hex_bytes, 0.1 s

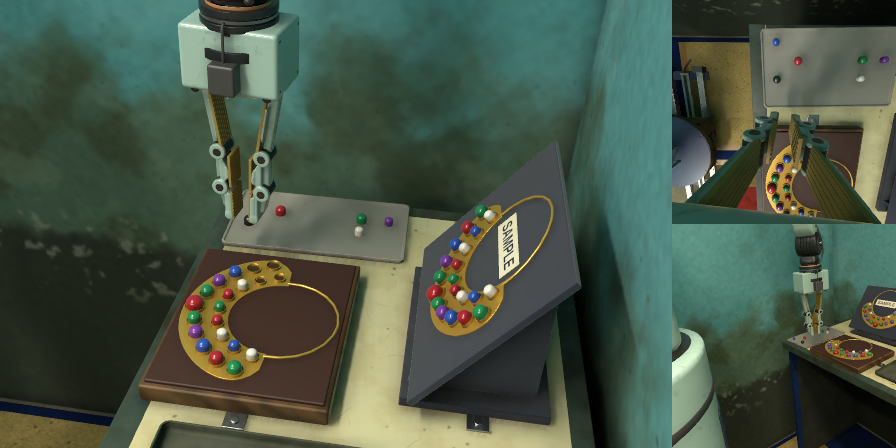R -99 553 882, 0 100 -1, 96 0 -28, 19. Camera 639, 2 55 83, 100 -3 0

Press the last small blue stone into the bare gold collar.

9137BF802800800800E3E
